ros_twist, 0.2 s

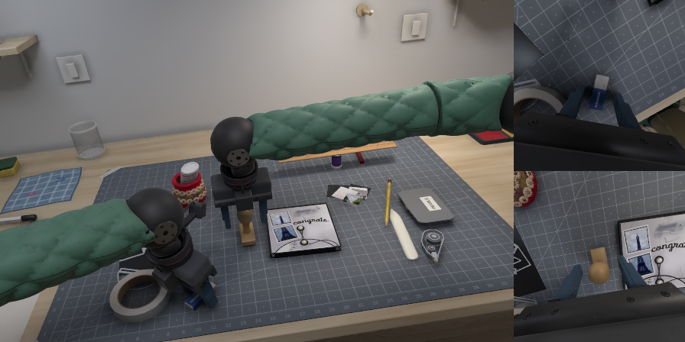R 698 225 851, 21 1 -98, 4 -100 0, 63. L 547 325 819, 16 -15 -98, -70 -72 0, 52. Camera 39 222 1371, 85 -4 -52, -11 -99 -9

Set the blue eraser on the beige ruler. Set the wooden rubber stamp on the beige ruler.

right_twist: {linear: {x: 0.001, y: -0.001, z: 0.002}, angular: {x: 0.00, y: 0.00, z: 0.00}}
right_gripper: {position: 0.023}
left_twist: {linear: {x: -0.001, y: -0.001, z: 0.002}, angular: {x: 0.00, y: 0.00, z: 0.00}}
left_gripper: {position: 0.012}
